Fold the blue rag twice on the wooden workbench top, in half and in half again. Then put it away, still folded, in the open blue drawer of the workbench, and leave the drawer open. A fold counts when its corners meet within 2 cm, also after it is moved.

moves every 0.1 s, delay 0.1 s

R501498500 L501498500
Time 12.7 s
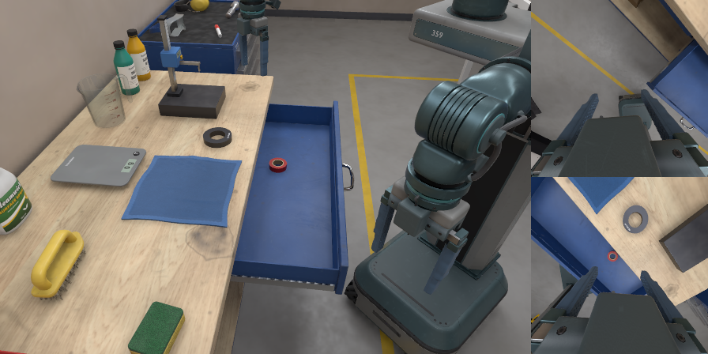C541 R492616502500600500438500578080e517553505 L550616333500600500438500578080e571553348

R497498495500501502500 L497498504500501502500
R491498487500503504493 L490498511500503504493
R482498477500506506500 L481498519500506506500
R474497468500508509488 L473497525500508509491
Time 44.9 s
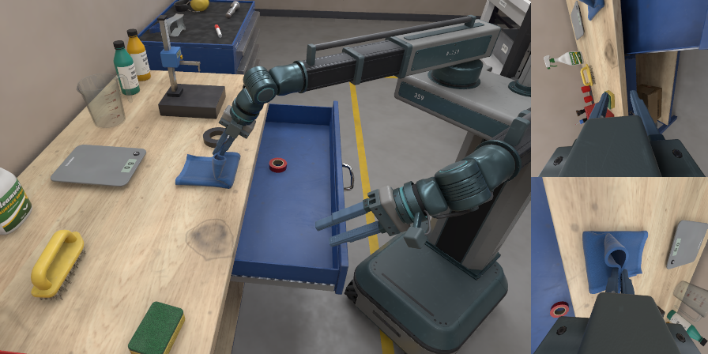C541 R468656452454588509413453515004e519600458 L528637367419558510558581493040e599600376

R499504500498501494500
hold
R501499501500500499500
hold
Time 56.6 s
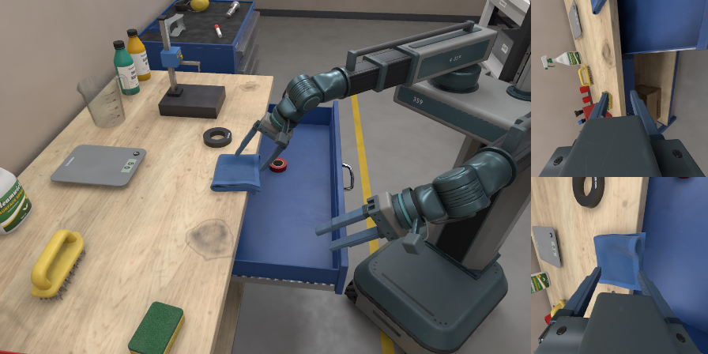C541 R492655447444583506582556488074e545603457 L528640367419558510558581493040e599603376

R521478496503499515500
R511481498503499512500
R505489500
R502496500500500502500
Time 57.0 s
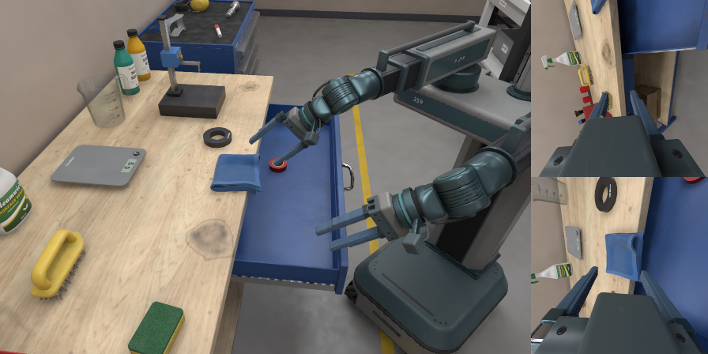C541 R500647445429570508569572492079e563603456 L528640367419558510558581493040e599603376

hold
hold
R501499501 L501499501
R501503501e500505500 L501503501e500505500
R501511501e500513500 L501510501e500513500
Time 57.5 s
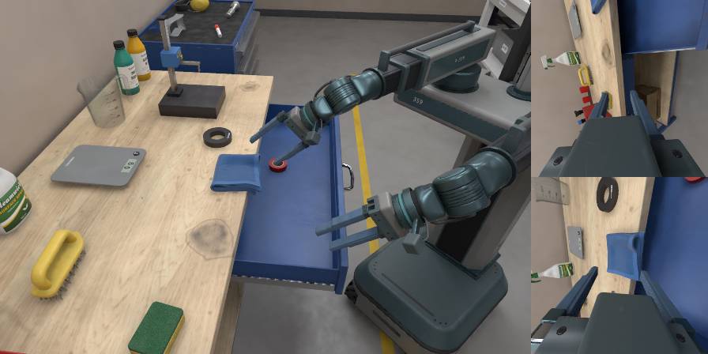C541 R500647445428569508569572492079e564603456 L528640367419558510558581493040e599603376

R501519501e499519500 L501519500e499519500
R501525501e498522500 L500524500e498522499
R501526500e497522500 L500526501e497522500
R501525500e498522500 L501525501e498522500
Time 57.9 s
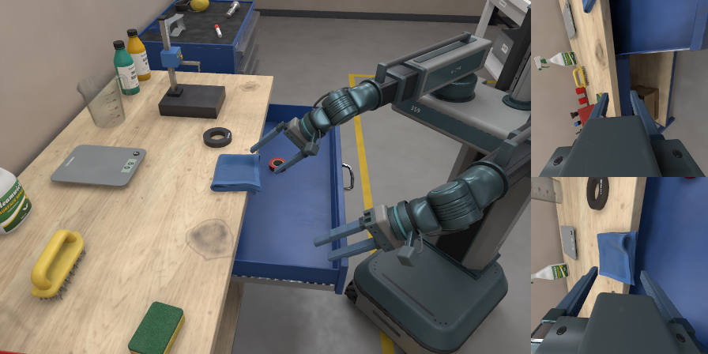C541 R500656445429570508570571492079e564611456 L528649367420559510559581493040e599611376

R501523501e499521500 L502523500e500521500
R501522501e500521500 L501522500e500521500
R501519500e501521500 L501518500e501521500
R500512500e502516499 L501511501e502516500
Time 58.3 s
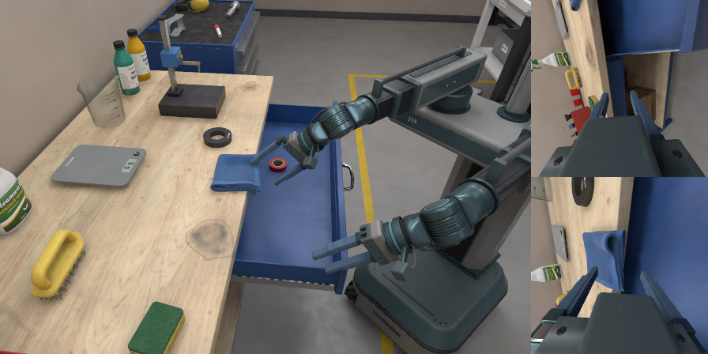C541 R500666445429570508570571492079e564621456 L528660367420559510559581493040e599621376

hold
R501498501
hold
hold
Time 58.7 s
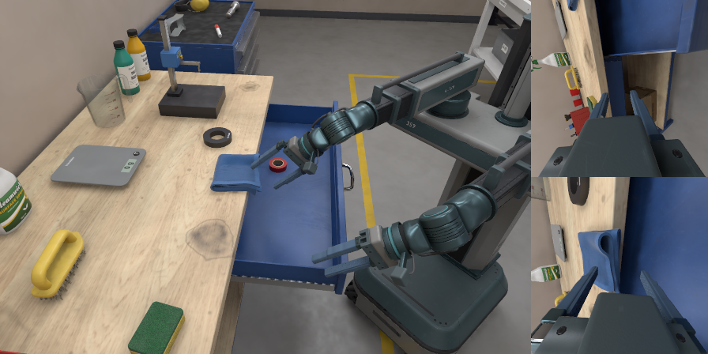C541 R500669445428569508569572492079e564625456 L528662367419558510558581493040e599625376

R489504502500500497500
R478508503500500494500
R471508504499500494500 L500499500
R471504504
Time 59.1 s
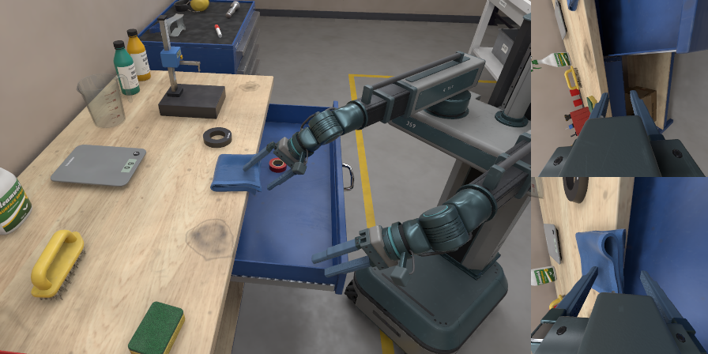C541 R493671446433573508573568492079e558625456 L528662367419558510558581493040e599625376

R478498504500500500500
R487493502501500504500
R496483502501500510500
R502475500502500515500
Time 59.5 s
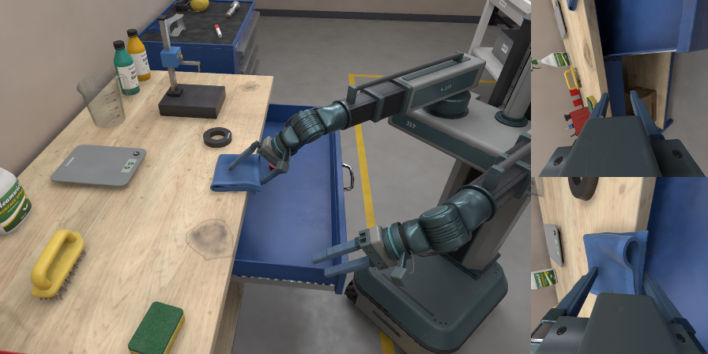C541 R484670447431572508571570492079e548625456 L528662367419558510558581493040e599625376

R505474500502500515500
R504478499501500512500
R503487500501500507500
R501494500
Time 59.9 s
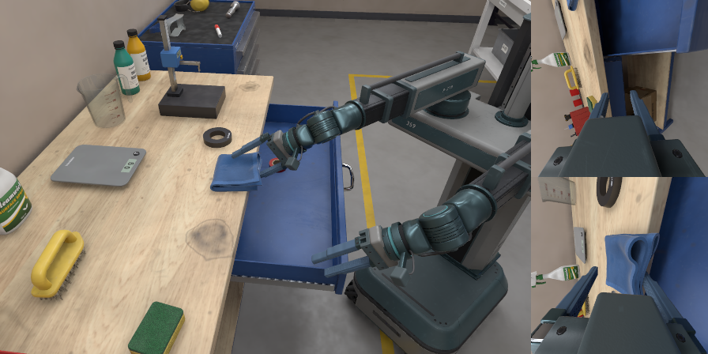C541 R486661447419557510557582493079e556625456 L528662367419558510558581493040e599625376

hold
R501498500499500500460
R501498501499500500460
R501499501500500500460
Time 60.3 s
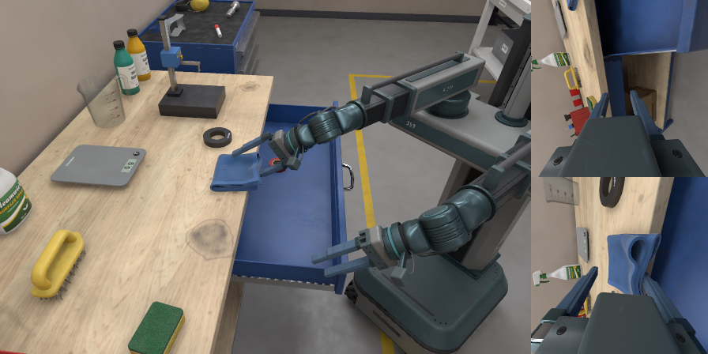C541 R486660447418556509556583493079e557625456 L528662367419558510558581493040e599625376

hold
hold
R501498501500500500460
R501498501500500500460
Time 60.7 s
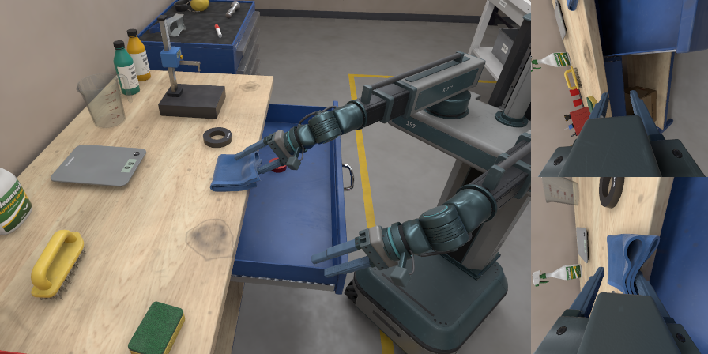C541 R486661447418556510556583493049e557625456 L528662367419558510558581493040e599625376

R501498500500500500460
R501498500500500500472
hold
hold
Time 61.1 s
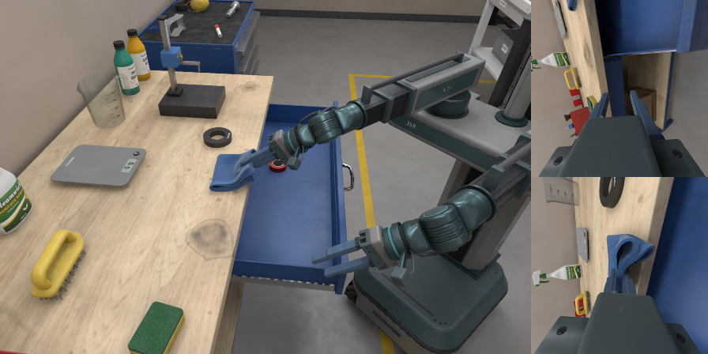C541 R486660447418556510556583494008e557625456 L528662367419558510558581493040e599625376

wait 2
R504500500
R508502500500500498500
R510502500
R509502499499500498500
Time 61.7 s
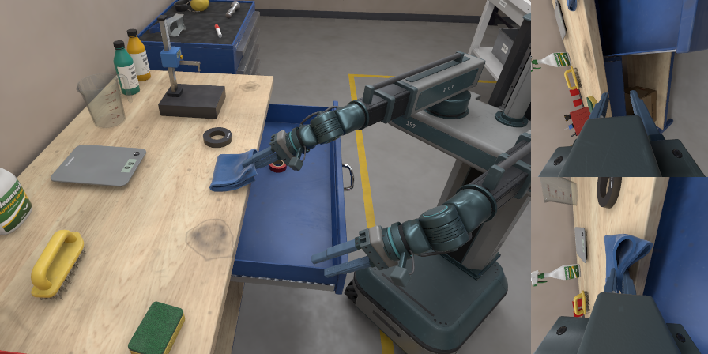C541 R488661447419558510557582494008e558625456 L528662367419558510558581493040e599625376

R506501500
hold
R501499501500500500500
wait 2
R502499500500495500500
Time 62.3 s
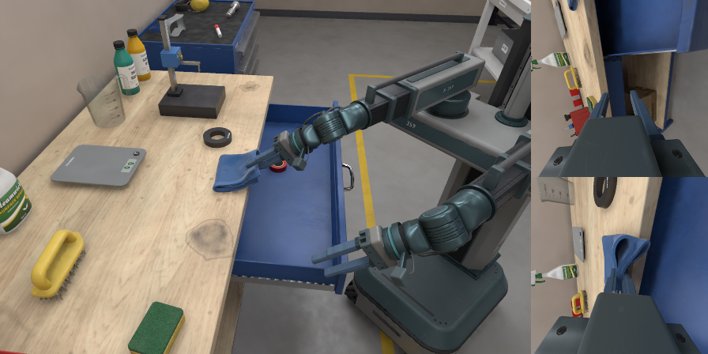C541 R490662447420559509558581493008e560625456 L528662367419558510558581493040e599625376

R504499500500489500500
R507499500500483500500
R511499499500479500500
R515499498500477500500
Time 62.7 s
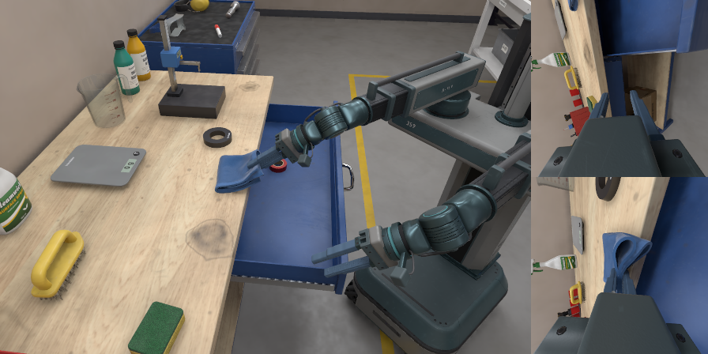C541 R491662446419559497559581502008e562625462 L528662367419558510558581493040e599625376

R518499498500477500500
R521498497500476500500
R523497496500476501500
R524497496500476501500
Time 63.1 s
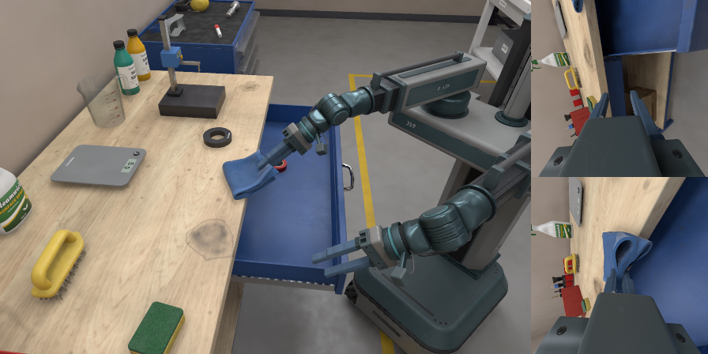C541 R499662445425559470555581521008e568625476 L528662367419558510558581493040e599625376

R525497495500476501500
R526495494499476502500
R525494494499476502500
R523493494498476503500
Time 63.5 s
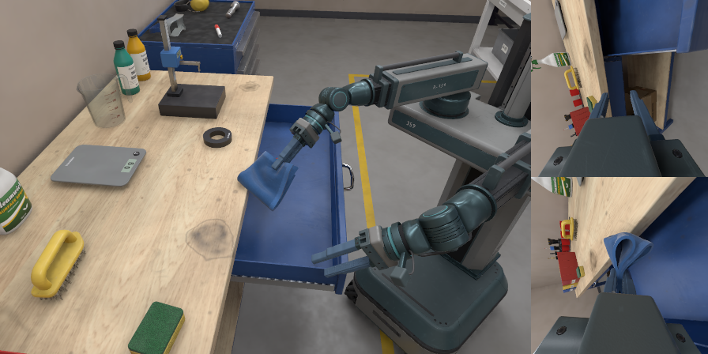C541 R509661444439557445543582537008e570625487 L528662367419558510558581493040e599625376

R521492494497476503500
R517490495496476503500
R512489495495477503500
R507487496494477503500
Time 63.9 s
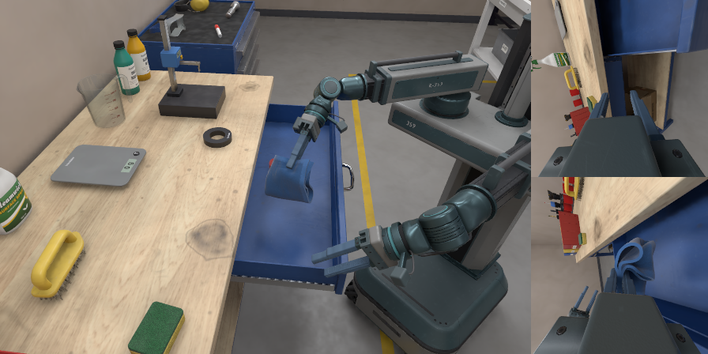C541 R518658441460552424525585546008e567625495 L528662367419558510558581493040e599625376

R503486498494478503500
R501487499494482502500
R501490500496487501500
R501494500498493501500
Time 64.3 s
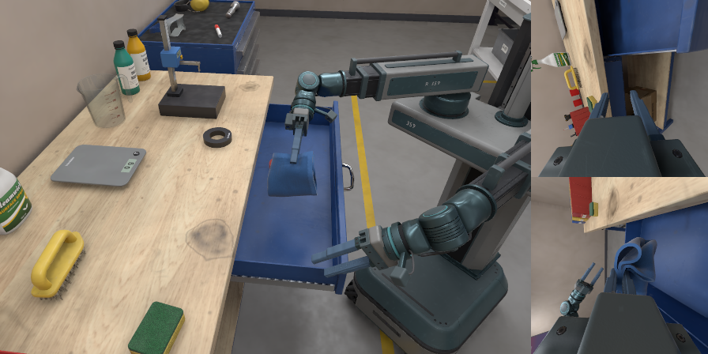C541 R519653440485544411508590543008e553625500 L528662367419558510558581493040e599625376

R501496500499498501500
hold
R501498501500500501500
hold
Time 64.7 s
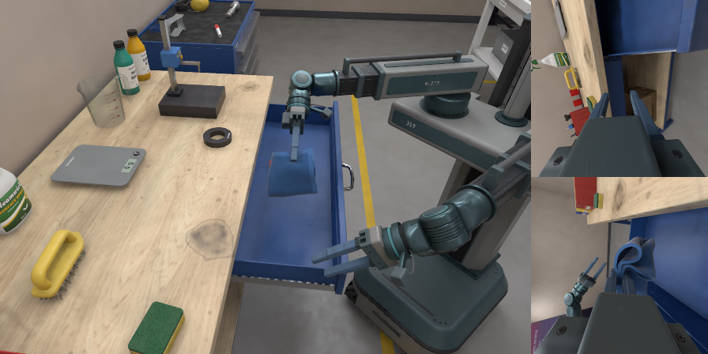C541 R519651440490542410505591541008e550625501 L528662367419558510558581493040e599625376

R501500500 L501500501
R501504500e500506500 L501504501e500506500
R501511500e500513500 L501511500e500513500
R501517501e500519500 L501517500e500519500
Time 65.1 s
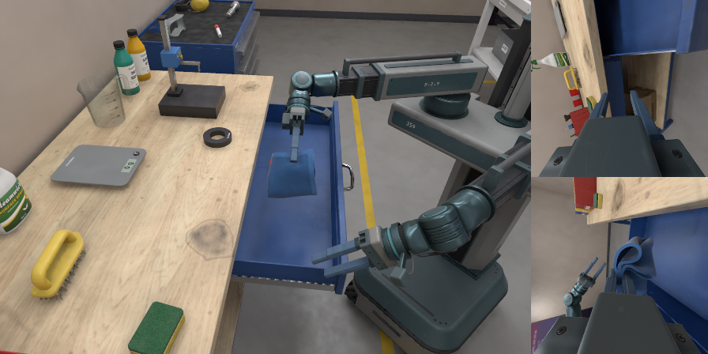C541 R519652440490542410505591542008e550626501 L528663367419558510558581493040e599626376

R501523501e500521499 L501523500e499521500
R501526500e500522499 L501526500e498522500
R501525500e500522499 L501525500e498522500
R501523500e500521500 L501524501e499521500
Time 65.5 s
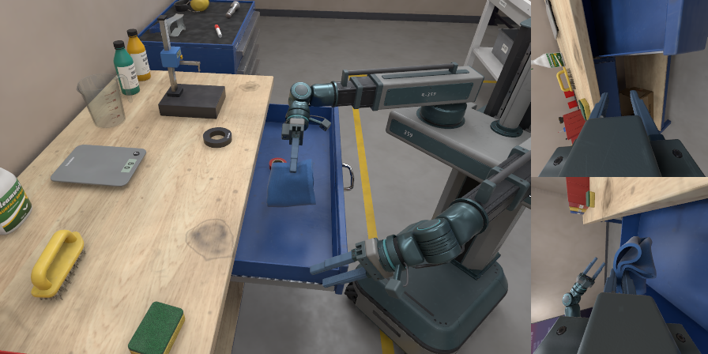C541 R519662440490543410505590543008e550635500 L528672367420559510559580493040e599635376

R501523501e500521500 L501524501e499521500
R501523501e500521500 L501524500e499521500
R501523500e500521500 L501523500e500521500
R501522500e500521500 L501522500e501521500
